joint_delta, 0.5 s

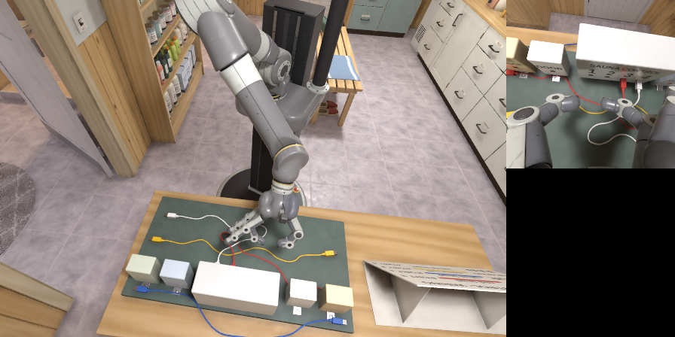R joints 14 45 55 130 77 -48 27, 539 271 148, 53 16 -83, 39 -92 8, 33, tips 0 -29 158, 30 125 157, 0 27 160, -30 122 159. Torso joints 843. Base. Camera 850 355 886, -56 -28 -78, -49 87 4

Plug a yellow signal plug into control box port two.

R352538523445666495395501t500500500i500500500m500501500r500503497 T499 B500500500
